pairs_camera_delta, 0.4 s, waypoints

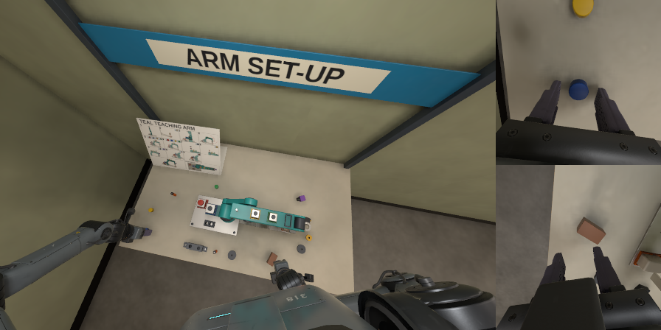R 133 451 714, 0 36 93, -19 -91 36, 45. L -534 340 852, 0 36 93, 98 18 -7, 52. Base. Camera 1704, 0 -36 -93

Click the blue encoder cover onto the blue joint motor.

R: position x=+0 y=+0 z=+0 rotation rx=+0.2 ry=+0.3 rz=+0.7 | L: position x=+0 y=+4 z=+11 rotation rx=-0.1 ry=+0.3 rz=+0.2 | base forward=+0 left=+0 turn_left=+0.0
